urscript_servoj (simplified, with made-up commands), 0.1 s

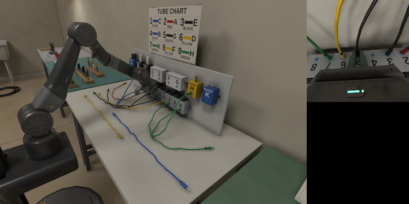R joints -7 45 78 -9 24 14, 739 1 934, 56 0 -83, 0 100 0, 11. Torso joints 428. Base. Camera 107 -821 1422, 53 72 -45, 81 -59 1
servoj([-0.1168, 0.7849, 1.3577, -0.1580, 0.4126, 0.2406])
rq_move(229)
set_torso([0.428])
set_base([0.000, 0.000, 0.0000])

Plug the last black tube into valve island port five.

servoj([-0.1136, 0.8062, 1.3161, -0.1465, 0.4284, 0.2263])
rq_move(254)
